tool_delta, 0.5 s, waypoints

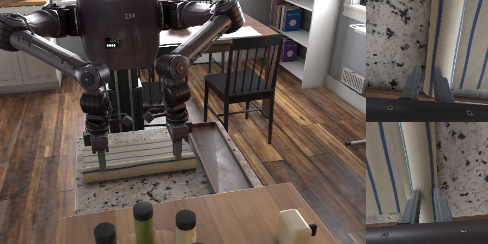R -253 669 988, 0 100 -1, 22 -1 -98, 19. L -24 656 1021, 0 100 0, -22 0 98, 19. Base. Camera 727, 0 47 88, 100 1 0

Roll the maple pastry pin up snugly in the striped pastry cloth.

R500443502502501500500 L500521515501500501500 B500500500
